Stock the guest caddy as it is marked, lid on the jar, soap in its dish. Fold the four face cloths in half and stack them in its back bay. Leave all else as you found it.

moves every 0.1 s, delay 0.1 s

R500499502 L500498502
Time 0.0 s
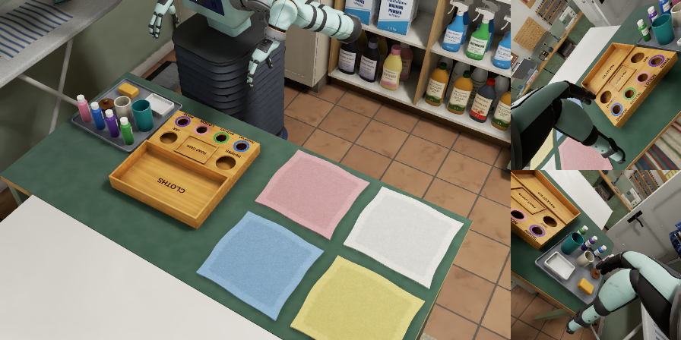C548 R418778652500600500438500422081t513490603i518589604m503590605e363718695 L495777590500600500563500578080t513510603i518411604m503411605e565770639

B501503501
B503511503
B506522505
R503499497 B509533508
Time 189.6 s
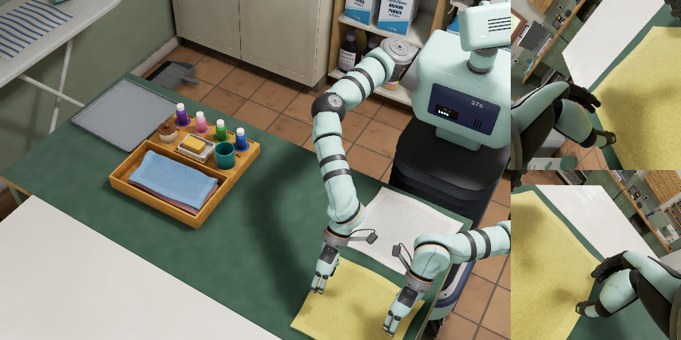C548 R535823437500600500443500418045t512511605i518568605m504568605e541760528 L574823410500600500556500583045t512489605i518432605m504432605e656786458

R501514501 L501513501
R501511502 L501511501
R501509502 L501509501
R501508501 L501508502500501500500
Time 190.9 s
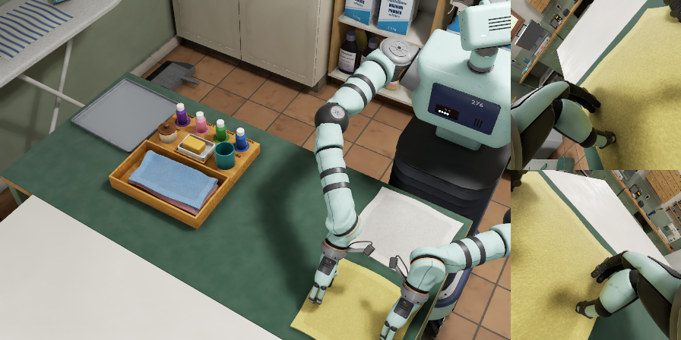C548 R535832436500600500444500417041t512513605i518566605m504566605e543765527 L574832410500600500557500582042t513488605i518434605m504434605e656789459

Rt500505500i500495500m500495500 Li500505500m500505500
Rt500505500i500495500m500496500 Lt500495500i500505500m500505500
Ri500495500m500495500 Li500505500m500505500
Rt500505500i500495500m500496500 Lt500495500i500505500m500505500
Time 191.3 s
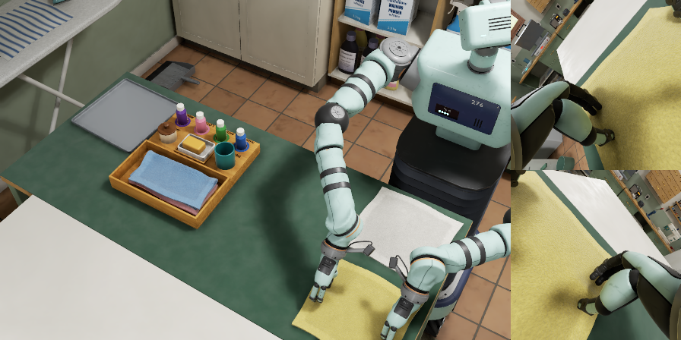C548 R535832436500600500444500417032t512517605i518561605m504561605e543765527 L574832410500600500557500582033t512485605i518439605m504439605e655789459

Rt500505500i500495500m500496500 Lt500495500i500505500m500504500
Rt500505500i500495500m500496500 Lt500494500i500505500m500504500
Rt500506499i500495500m500496500 Lt500494500i500505500m500504501
Rt500506499i500495500m500496500 Lt500493500i500505500m500504501
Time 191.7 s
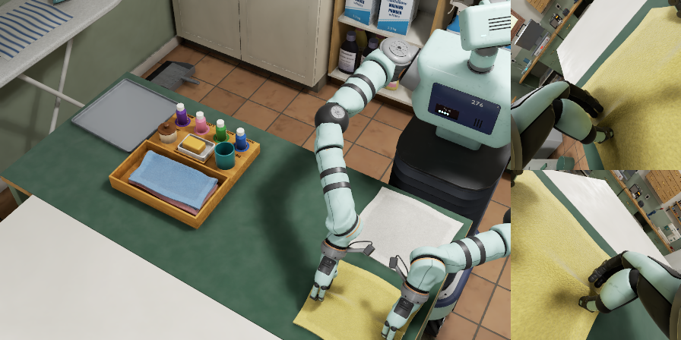C548 R535832436500600500444500417023t513521605i518555605m504556605e543765527 L574832410500600500557500582024t512481605i518444605m504444605e655789459

Rt500506500i500495500m500496500 Lt500493499i500506500m500505500
Ri500494500m500496500 Lt500493500i500506500m500506500
Rt500504500i500494500m500496500 Lt500493500i500506500m500505500
Rt500506500i500494500m500496501 Li500507500m500505500
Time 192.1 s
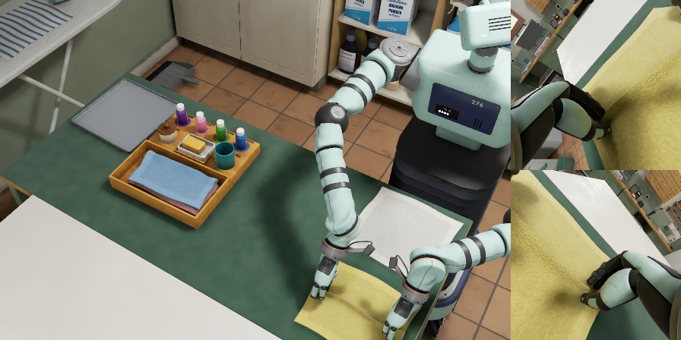C548 R535832436500600500444500417013t513525605i518550606m504551605e543765527 L574832410500600500557500582012t512475605i518451606m504450605e655789459

Ri500493499m500496500 Lt500492500i500507500m500505500
Rt500506500i500493499m500495500 Lt500491499i500508499m500506500
Rt500508500i500492499m500494500 Lt500496499i500509498m500506500
Rt500509499i499493499m500495500 Lm500507499
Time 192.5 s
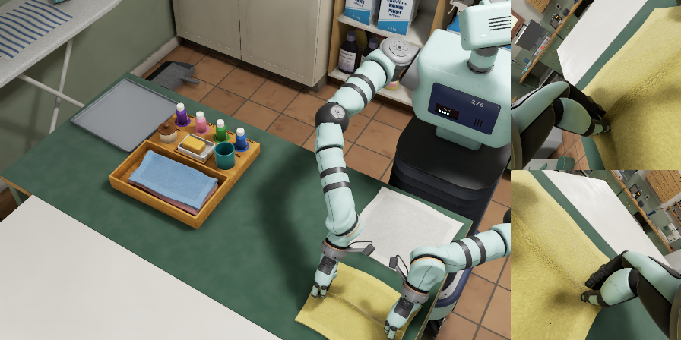C548 R535832436500600500444500417004t513528606i518544606m504546606e543765527 L574832410500600500557500582005t512473606i518457606m504454607e655789459

Rt500504499i499494499m500494500 Lt500493498i499503499m500503498
Rm500494499 Lt501483495i498507497m500504497
Ri500497499m500493499 Lt502474491i498513495m500507496
Rt501517495i499492497m500496497 Lt503468487i498517492m501508496
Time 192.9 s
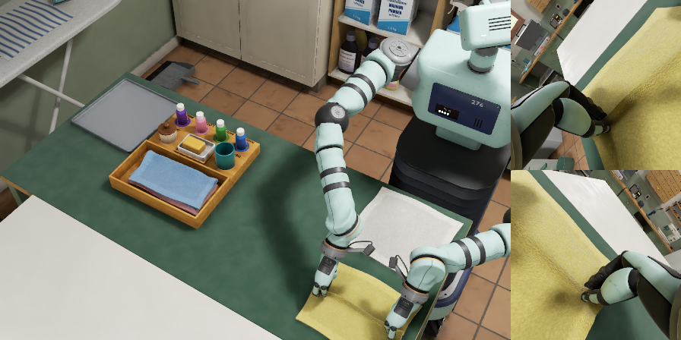C548 R535832436500600500444500417002t513527606i518542606m503542606e543765527 L574832410500600500557500582002t512473606i517459605m503457605e655789459

Rt502526491i498487494m500495496
Rt503533486i497482491m501493494
Rm501492495
Lt503470487
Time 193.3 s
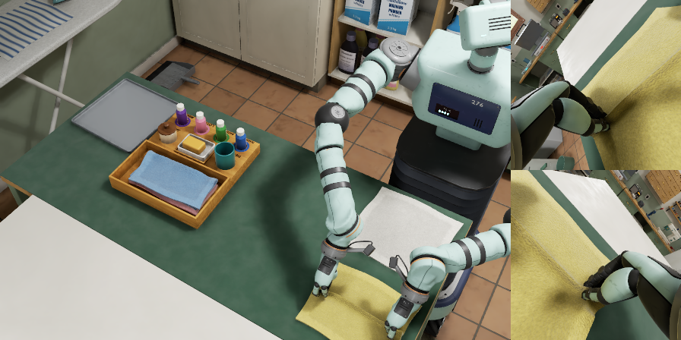C548 R535832436500600500444500417000t513530606i519542606m504542605e543765527 L574832410500600500557500582001t513471606i518458605m505457605e655789459

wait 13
R500497501 L501497501
R500493501 L501493501
R500489501 L501489501
R501486502 L501486501
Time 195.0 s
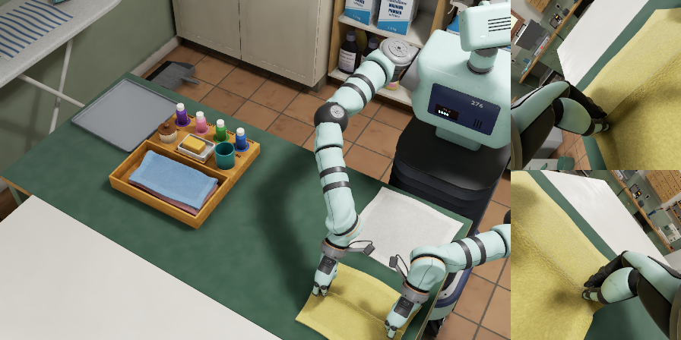C548 R535830436500600500443500418000t513531606i519542606m504542605e542764527 L574830409500600500557500582001t513471606i518458605m505457605e656789459

R501485502 L501485502
R501486502 L502485502
R501482502 L502482501
R501477501 L501477501
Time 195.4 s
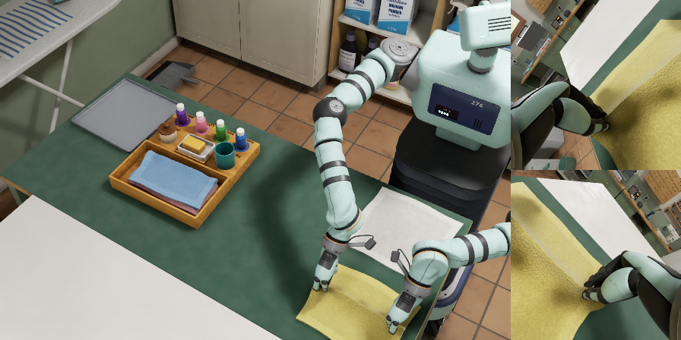C548 R535823436500600500444500417000t513531606i519542606m504542605e541760528 L574823409500600500557500582001t513471606i518458605m505457605e656786458

R500474501 L501474501
R501472502 L501473501
R501473502 L501472501
R501473502 L501472502e496484497
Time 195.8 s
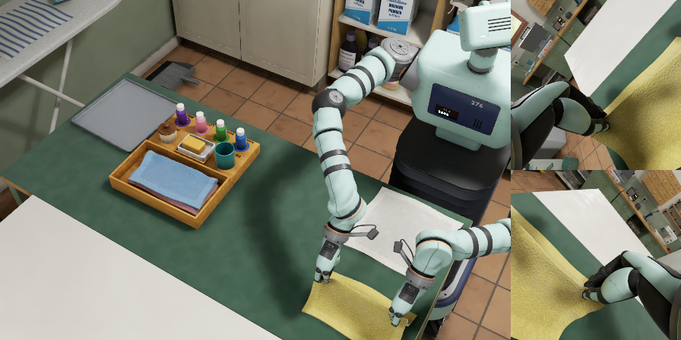C548 R535812436500600500444500417000t513531606i519542606m504542605e540753529 L574812409500600500557500582001t513471606i518458605m505457605e656781457

R501473501 L501473502
R501473502 L502473502
R504473507 L506474507500499500500
R508476513500499500500 L510476514
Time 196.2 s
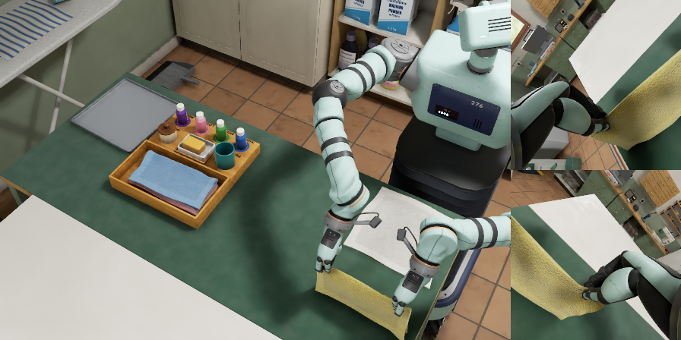C548 R535801437500600500444500417000t513531606i519542606m504542605e540746531 L575801411500600500556500583001t513471606i518458605m505457605e656776455

R512480519500498500500 L513480520500499500500
R514484522500498500500 L516484525500498499500
R514486523501498500500 L517486526500498499500
R514486523501498499500 L517486526501498500500
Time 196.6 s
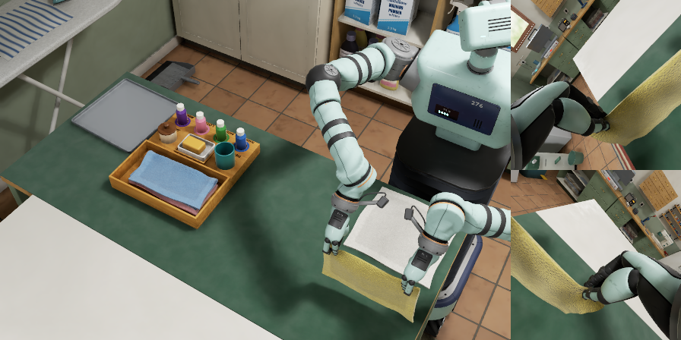C548 R540793446499600500446499416000t513531606i519542606m504542605e535738539 L580793421500600499554501584001t513471606i518458605m505457605e662777453

R515487524500498499500e491492516 L517487526501497500500
R515487524500498500500e491493517 L517487526
R514487523501498500500 L516487526500498499500
R513487521501498500500 L515487524501498499500
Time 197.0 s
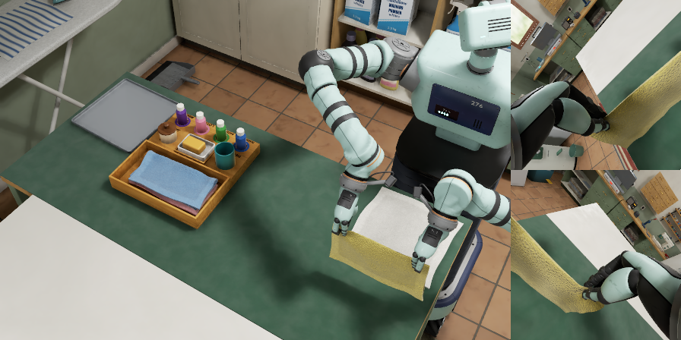C548 R546788456500600500449499414000t513531606i519542606m504542605e531734547 L587788432500600499551501586001t513471606i518458605m505457605e666777451

R510490516 L512490518
R507493510500499499500 L508493512501499500500
R504496505 L504497506
hold
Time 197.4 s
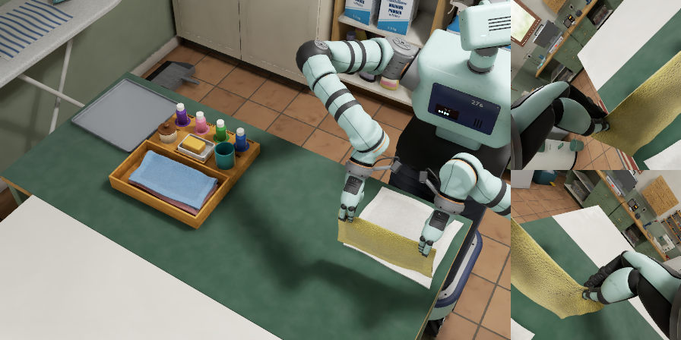C548 R549785461500600500450500413000t513531606i519543606m504542605e530731550 L590785438500600500550500587001t513471606i518458605m505457605e669775450

L501498501
hold
hold
hold
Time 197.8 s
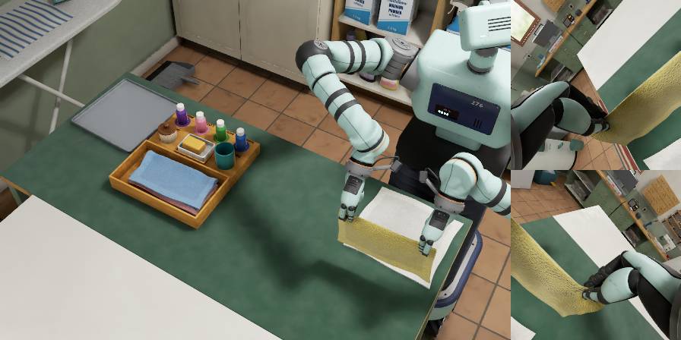C548 R549785461500600500450500413000t513531606i519543606m504542605e530731550 L590785438500600500550500587001t513471606i518458605m505457605e669775450

hold
hold
hold
hold
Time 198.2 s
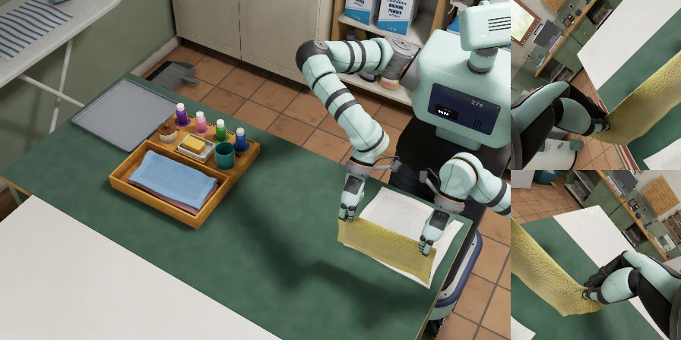C548 R549785461500600500450500413000t513531606i519543606m504542605e530731550 L590785438500600500550500587001t513471606i518458605m505457605e668775450

hold
hold
hold
hold
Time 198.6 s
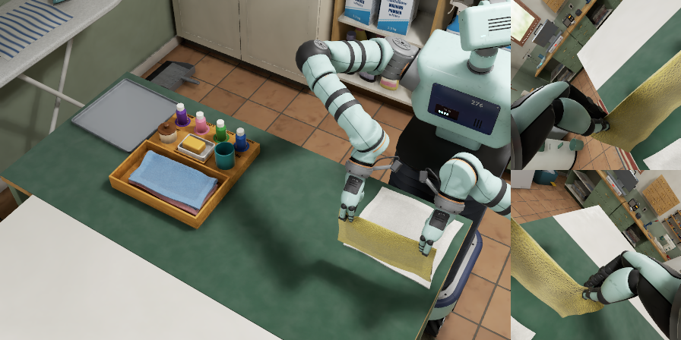C548 R549785461500600500450500413000t513531606i519543606m504542605e530731550 L590785438500600500550500587001t513471606i518458605m505457605e668775450

hold
hold
hold
hold
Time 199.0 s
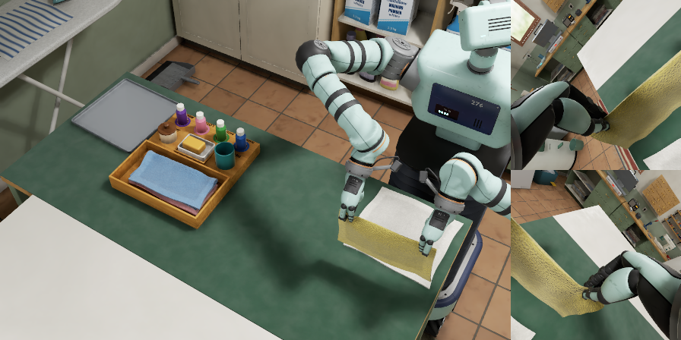C548 R549785461500600500450500413000t513531606i519543606m504542605e530731550 L590785438500600500550500587001t513471606i518458605m505457605e668775450

hold
hold
hold
hold
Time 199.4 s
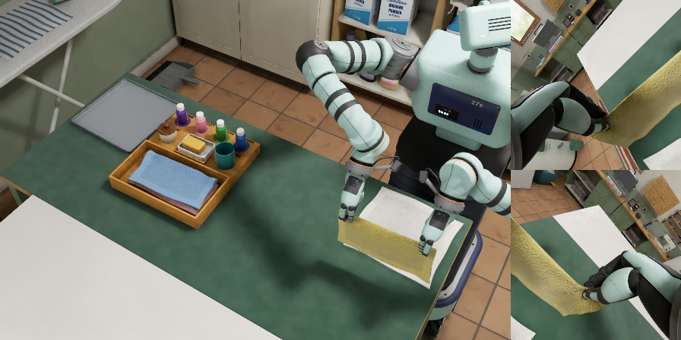C548 R549785461500600500450500413000t513531606i519543606m504542605e530731550 L590785438500600500550500587001t513471606i518458605m505457605e668775450

hold
hold
hold
hold
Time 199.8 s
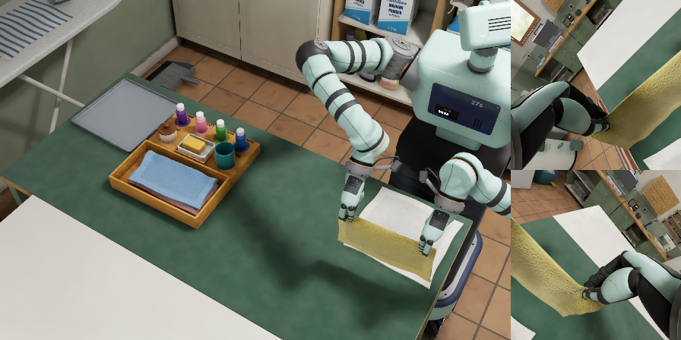C548 R549785461500600500450500413000t513531606i519543606m504542605e530731550 L590785438500600500550500587001t513471606i518458605m505457605e668775450

B500499500
B500494500
B500488500
B500481500
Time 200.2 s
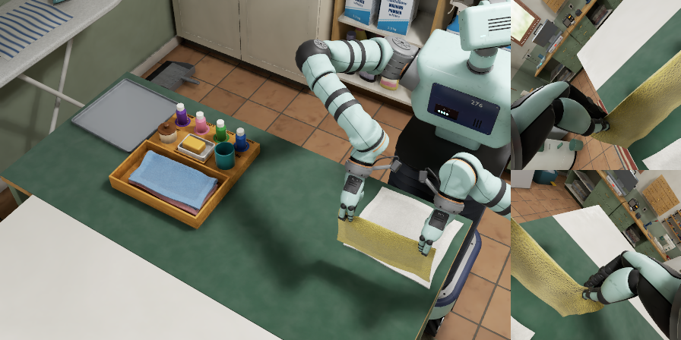C548 R548785462500600500450500413000t513531606i519543606m504542605e528731552 L589785439499600501550500587001t513471606i518458605m505457605e666775451

R497499504 B501474500
B501468500
B501462500
B501457500
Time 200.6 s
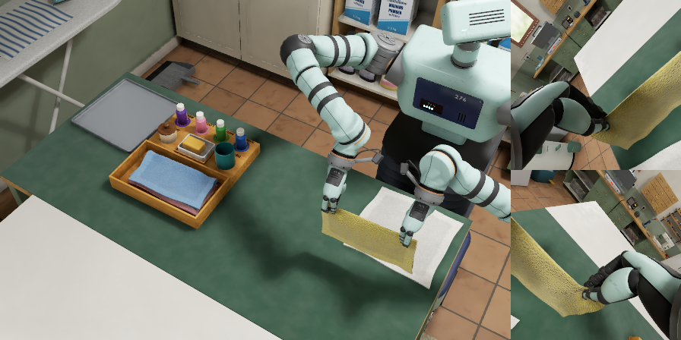C548 R535785470500600500450500413000t513531606i519543606m504542605e516732559 L576785446500600501550500587001t513471606i518458605m505457605e654775459

B501452500
B501447500
B501442500
B501438500
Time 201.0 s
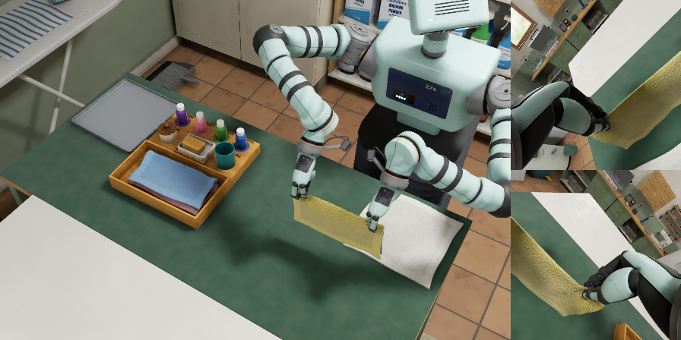C548 R516785482500600500450500413000t513531606i519543606m504542605e496731571 L557785458500600501550500587001t513471606i518458605m505457605e634775471

B501436500
B501434500
B501432500
B502430500
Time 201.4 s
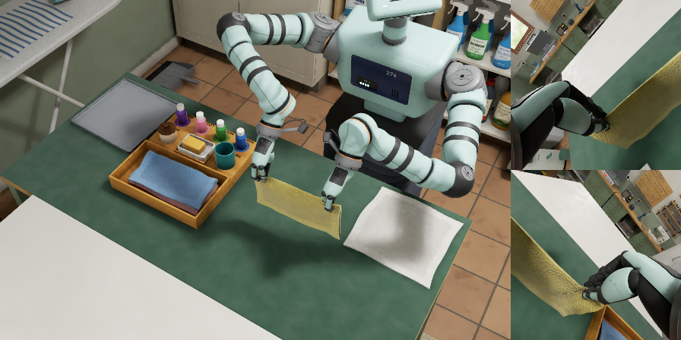C548 R490785498500600500450500413000t513531606i519543606m504542605e471731587 L531785474500600501550500587001t513471606i518458605m505457605e609775487

B502429500
B501429500
B501431500
L502498502 B502432500
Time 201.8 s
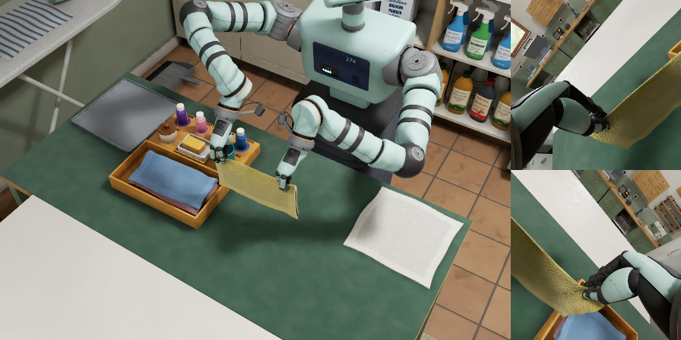C548 R463785515501600500450500413000t513531606i519543606m504542605e444731604 L504785491500600500550500587001t513471606i518458605m505457605e583775504

B502434500
B501437500
B501440500
B501444500
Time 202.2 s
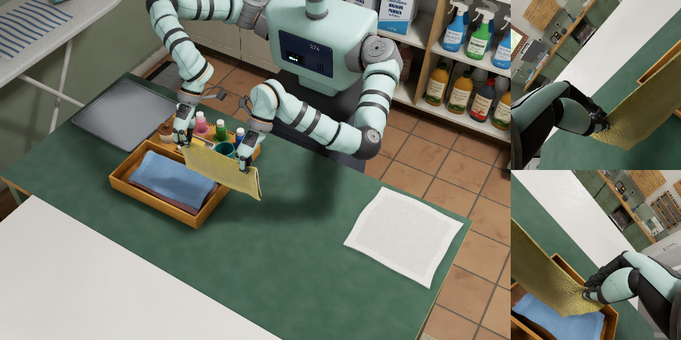C548 R438785530501600500450500413000t513531606i519543606m504542605e420731619 L480785507500600500550500587001t513471606i518458605m505457605e558775519

B501448500
B501453500
B501458500
B500464500
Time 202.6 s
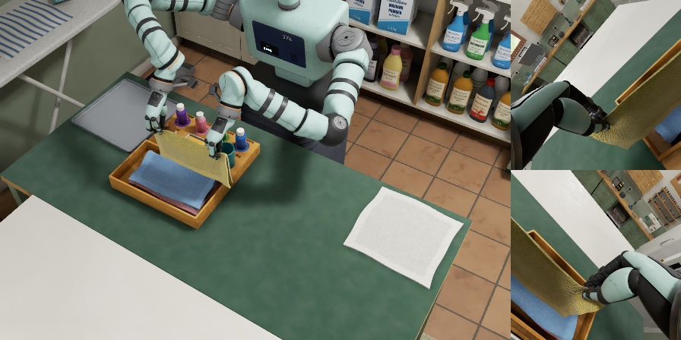C548 R420785542501600500450500413000t513531606i519543606m504542605e402731630 L461785518500600500550500587001t513471606i518458605m505457605e540775530

B500470500
B501476500
B501482500
B500490500
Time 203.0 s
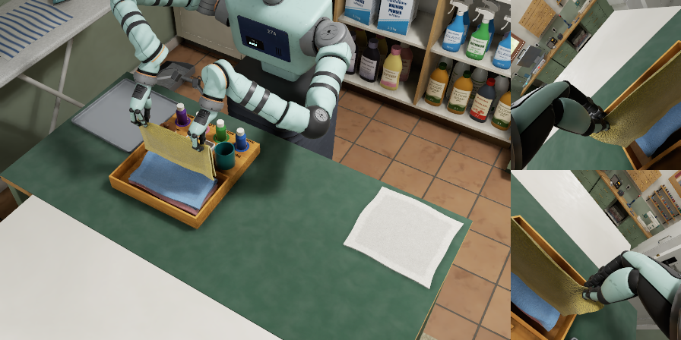C548 R411785548501600500450500413000t513531606i519543606m504542605e392731636 L452785524500600500550500587001t513471606i518458605m505457605e531775536

B500496500
hold
hold
hold
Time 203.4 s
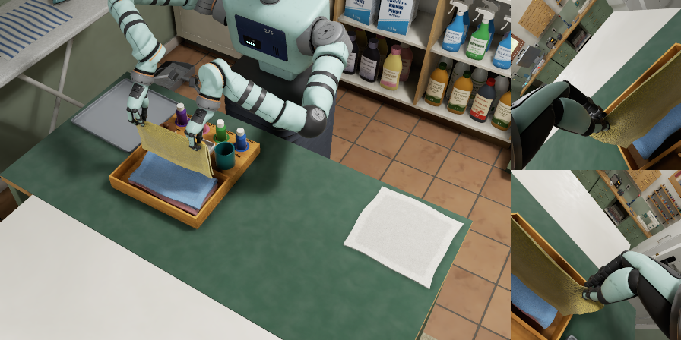C548 R410785548500600500450500413000t513531606i519543606m504542605e391731637 L452785524500600501550500587001t513471606i518458605m505457605e530775536

hold
hold
hold
hold
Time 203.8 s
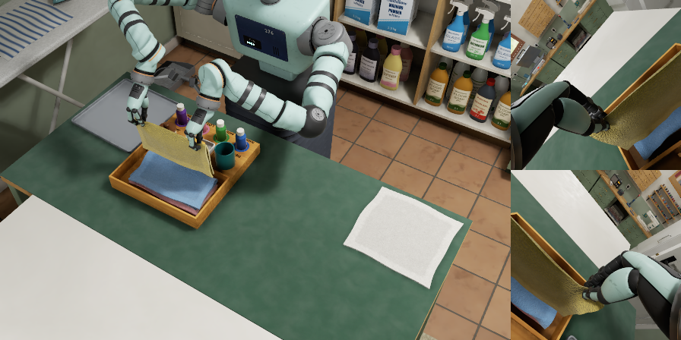C548 R410785548500600500450500413000t513531606i519543606m504542605e391731637 L451785524500600500550500587001t513471606i518458605m505457605e530775536

hold
hold
hold
hold
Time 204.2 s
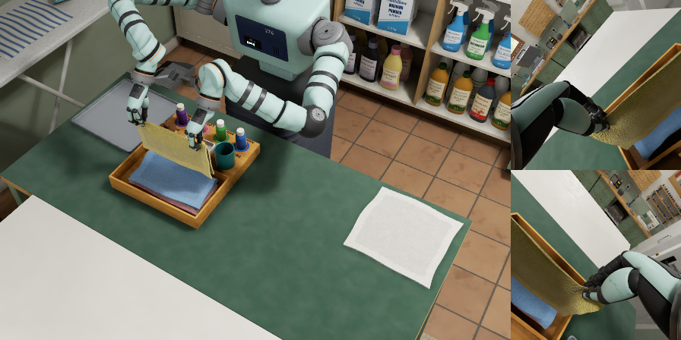C548 R410785548500600500450500413000t513531606i519543606m504542605e391731637 L451785524500600500550500587001t513471606i518458605m505457605e530775536

hold
hold
hold
hold
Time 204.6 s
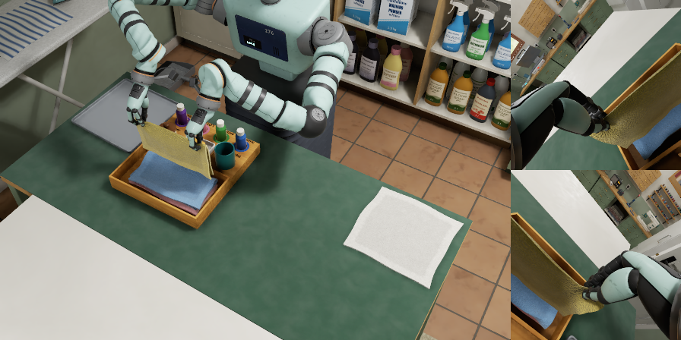C548 R410785548500600500450500413000t513531606i519543606m504542605e391731637 L451785524500600500550500587001t513471606i518458605m505457605e530775536

hold
hold
hold
R502503504 L502503503
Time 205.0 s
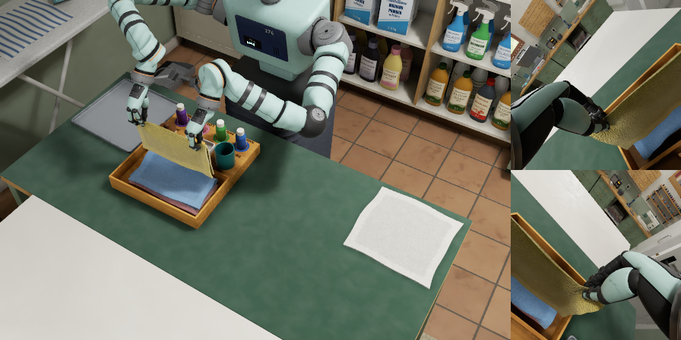C548 R410785548500600500450500413000t513531606i519543606m504542605e391731637 L451785524500600500550500587001t513471606i518458605m505457605e530775536

R504509506 L504508506
R505512507 L504511507500501500500
R505513508500501500500 L504513507
R505514509 L505513507500501500500
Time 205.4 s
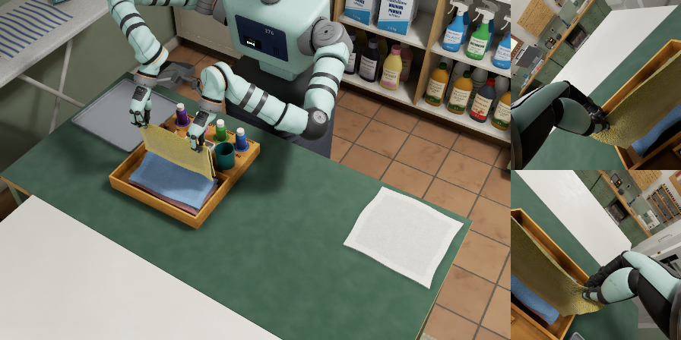C548 R412791550500600500449500414000t513531606i519543606m504542605e390733637 L452791527500600500550500586001t513471606i518458605m505457605e532778537

R504513508 L504513507
R502512503 L501512503
R499511498 L498510498
R496508494 L496508493
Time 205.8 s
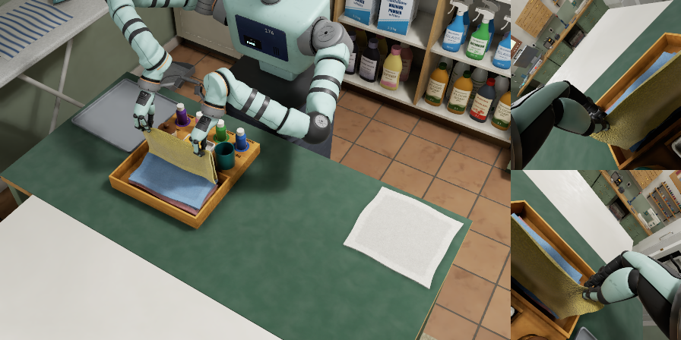C548 R412797552500600500449500414000t513531606i519543606m504542605e389736637 L453797527500600500551500586001t513471606i518458605m505457605e533782537

R495505492500501500500 L495506492499501500500
R495505492 L495505492
R495506493 L496505492500500500500
R495506493 L496506493
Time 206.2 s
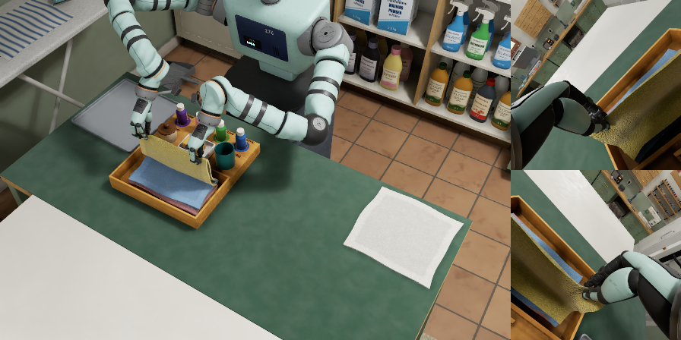C548 R410800548500600500449500414000t513531606i519542606m504542605e390739634 L450800523500600500552500586001t513471606i518458605m505457605e532784538

R495507493 L495507493
R495508493 L495507493
R495508493 L496507493
R496507493 L496508493
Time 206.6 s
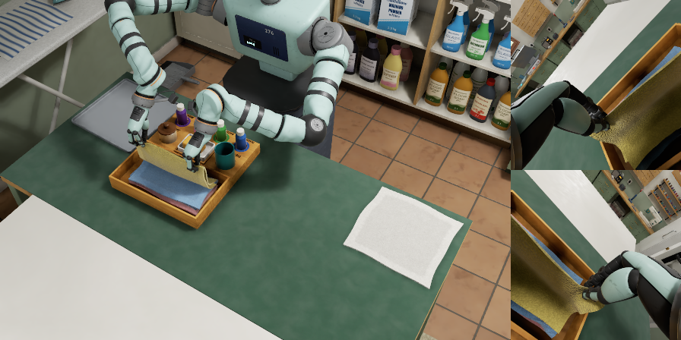C548 R407804544501600500448500414000t513531606i519542606m504542605e391742631 L448804519500600500551500586001t513471606i518458605m505457605e530786539

R496508494 L496508494
R496508494 L497508494
R496508494 L497508494
R496509494 L496509494
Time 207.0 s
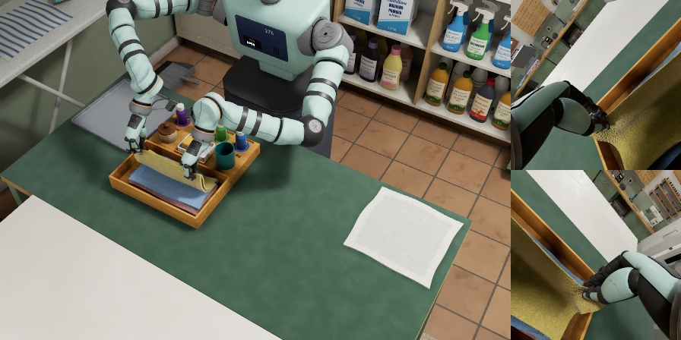C548 R405809540501600500448500414000t513531606i519542606m504542605e391745629 L446809516500600500552500586001t513471606i518458605m505457605e529788540

R496509495 L496509494
R496509495 L497509495
R497509494 L497509495
R497509495 L497509495
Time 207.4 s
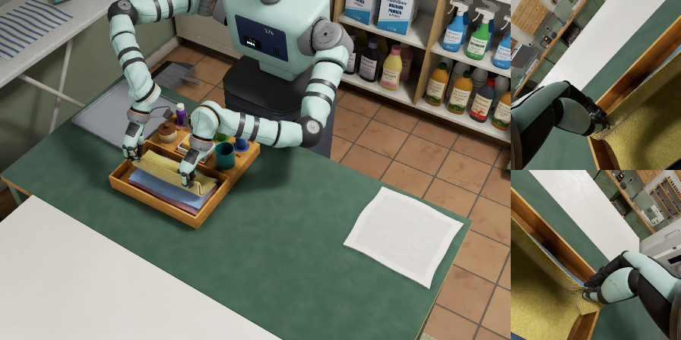C548 R403814537501600500449500414000t513531606i519542606m504542605e392749626 L444813513500600500551500586001t513471606i518458605m505457605e528789541

R497509495 L497509495
R497509495 L497509495
R496509495 L497508495
R496509494 L497508494
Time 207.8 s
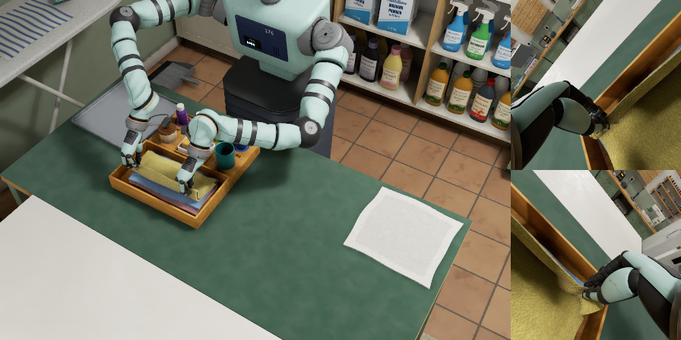C548 R402818534501600500448500414000t513531606i519542606m504542605e394752624 L442818510500600500551500586001t513471606i518458605m505457605e527790542

R496508494 L496508494
R496507495 L496507494
R497506495 L497505495
L499502498
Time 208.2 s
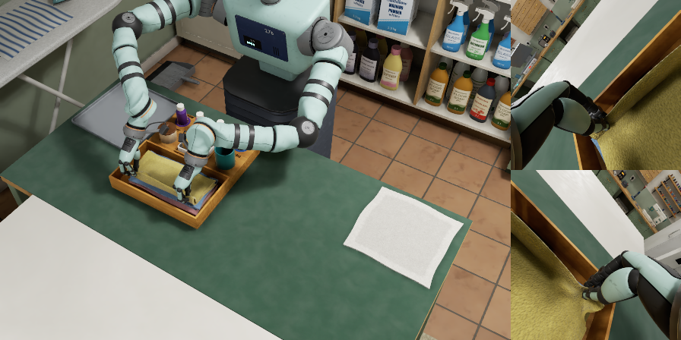C548 R400822531501600500449500414000t513531606i519542606m504542605e395756622 L440822507500600500551500586001t513471606i518458605m505457605e525791543

hold
L501499501
hold
Rt503529487 Lt503471487
R499497500498500502500t501518493i498492497m500501499 L500497500497500502500t502482493i499507497m499499499
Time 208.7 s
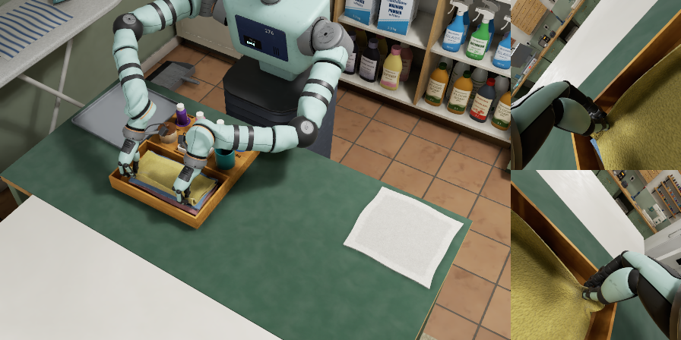C548 R400822531500600500448500414000t513531606i519542606m504542605e395756622 L440822507500600500551500586001t513471606i518458605m505457605e525791543

R499495499495500504500t500495499i499513501m499516501 L500495499495500503500t500504499i500484502m498484501
R499495499494500504500t500479499i500522500m500525500 L500494499495500504500t500520499i500474500m499475500
R499495498494500504500t500476499i499525499 L499494499494500504500t500524499
R499495498494500504500i500520498m500515499 L499495498494500504500i500483498m500485500
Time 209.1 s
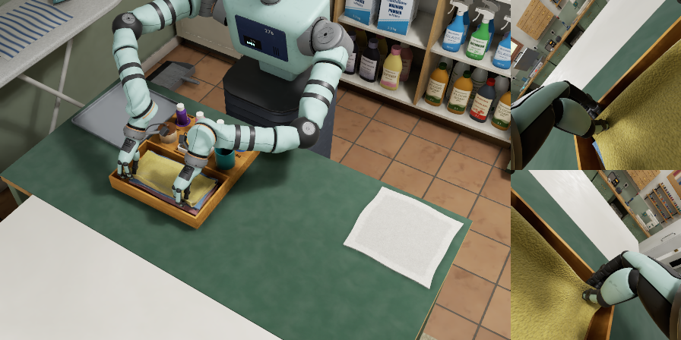C548 R399821530496600493449492415025t513521605i518557606m503560606e394756623 L440821506496600493551508586027t513480605i518440607m504439606e527792542

R499496498495500503500t500492499i500510499m500507500 L499496498495500504500t500508500m500493500
R499497498495500503500 L499497498495500503500t500502500i500497500m500497500
R499498498496500503500 L498497498496500502500
R499498498497500502500 L498498497497500502500
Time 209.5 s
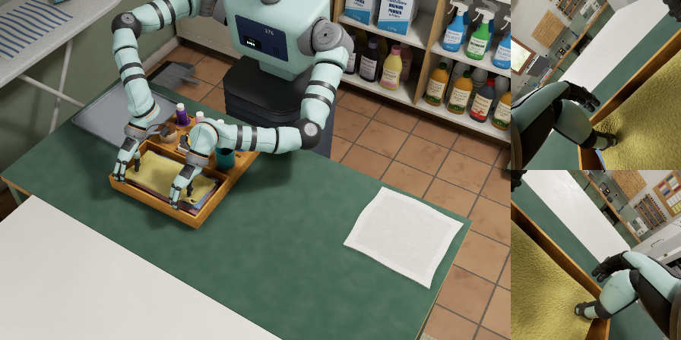C548 R398820528491598485449482416050t513508604i518571605m504570605e394756623 L439820504491598485551518584050t512492604i518429605m504429606e528793542

R498498498498500501500 L499498497498500502500
R498499498499500501500 L499498498
R499499497 L498499498499500500500
R499498498 L498499498
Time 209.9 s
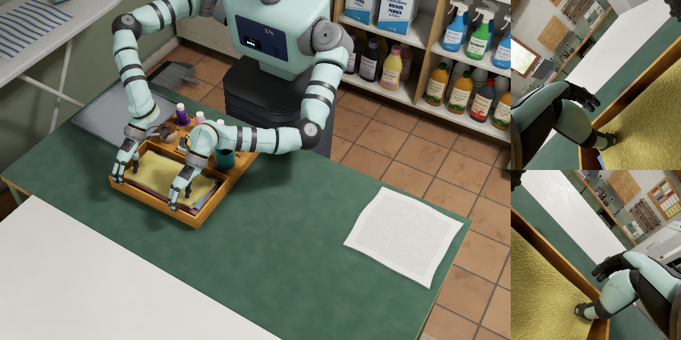C548 R397820527489598482450479416050t513508604i518571605m504570605e394757622 L438820502489598483550520584050t512492604i518429606m504429605e527792543

R499498498 L499498498
R499498498 L499498498
R499498499 L499498498
R499498499
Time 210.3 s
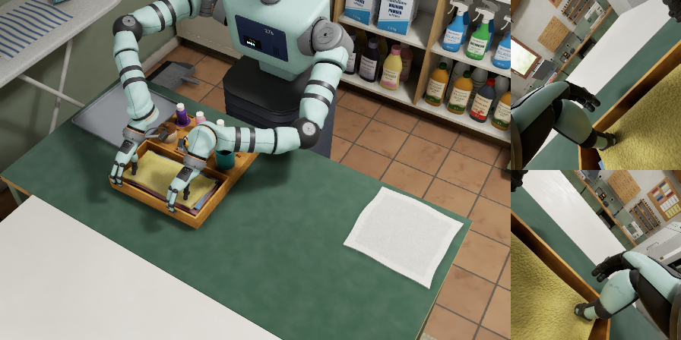C548 R396820525489598482450479416050t513508604i518571605m504570605e395758622 L437820501490598482550521584050t512492604i518429606m504429605e526792543

hold
hold
hold
hold
R501492501501500499500t500503500i500497500m500498500 L501492500501500500500t500498500i500501500m500503500
